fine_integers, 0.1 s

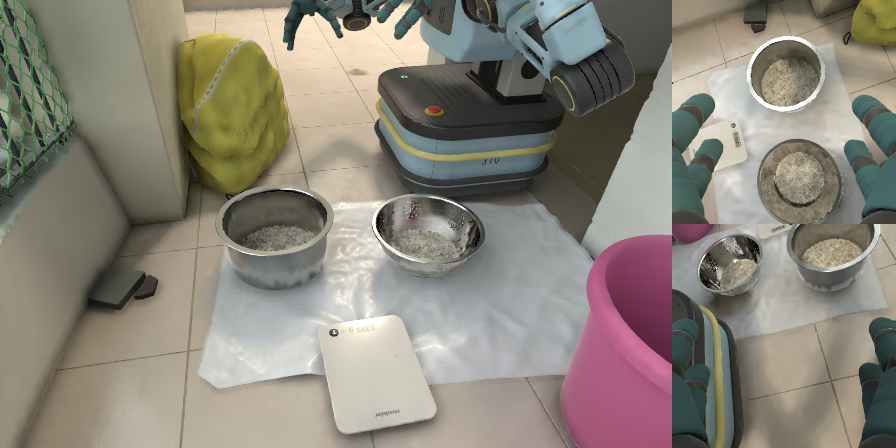R 411 -67 389, -1 76 -65, 95 -19 -24, 112, tips 19 -66 131, 19 66 131, -19 66 131, -19 -66 131. L 331 336 518, 63 -7 -77, -30 -94 -16, 92, tips 19 54 131, 19 -55 131, -19 -55 131, -19 55 131. Camera 578 1111 713, -15 -77 -62, -98 19 1
41124,-6678,38947,-18991,-13992,-6325,11170,1858,-6583,13116,1857,6567,13122,-1857,6567,13122,-1857,-6567,13122,33056,33552,51821,-28689,5337,-10378,9239,1856,5387,13132,1857,-5473,13140,-1857,-5473,13140,-1857,5472,13140

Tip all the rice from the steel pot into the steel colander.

41132,-6671,38950,-18986,-13995,-6342,11170,1858,-6583,13117,1857,6567,13123,-1857,6567,13123,-1857,-6567,13123,35495,32042,49292,-30182,5576,-11649,7237,1856,4287,13132,1857,-4373,13140,-1857,-4373,13140,-1857,4372,13140
